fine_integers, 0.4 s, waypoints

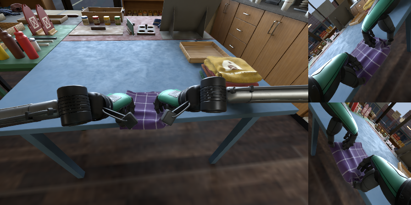R 495 -84 16, 10 5 -99, 86 49 11, 39, tips 15 18 125, 21 72 125, 4 72 125, -13 72 122, -28 73 109. L 492 45 15, 10 -6 -99, -89 44 -12, 28, tips 15 -22 126, 21 -65 126, 4 -66 125, -13 -66 122, -28 -68 109. Base. Head -6 30. Camera 205 -9 377, 70 -9 -71, -10 -99 3
49532,-8402,1590,15442,26592,1384,3923,1549,1807,12466,2123,7240,12530,389,7220,12547,-1251,7156,12201,-2767,7318,10922,49188,4537,1507,-16324,26140,-1587,2823,1483,-2223,12555,2083,-6525,12570,415,-6568,12548,-1269,-6597,12178,-2772,-6781,10908,0,0,0,-1052,5215

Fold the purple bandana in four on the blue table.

49538,-8405,1555,15446,26594,1390,1945,1596,3060,12238,2103,6566,12438,389,6720,12347,-1250,6383,12200,-2768,6657,10922,49190,4539,1441,-16330,26146,-1586,2268,1483,-2823,12455,2083,-6516,12580,418,-6573,12541,-1267,-6604,12175,-2763,-6742,10908,-571,0,0,-1051,5213
